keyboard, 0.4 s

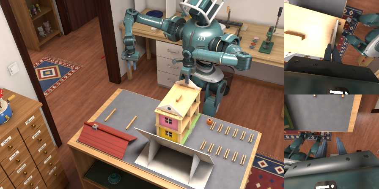R -143 1133 1614, 0 100 0, -97 0 25, 30. L 208 1113 1414, 0 100 1, 49 -1 87, 5. Base. Camera 1419, -4 65 76, 100 6 0

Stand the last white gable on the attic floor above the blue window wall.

R> a1 r6 w1 L> z19
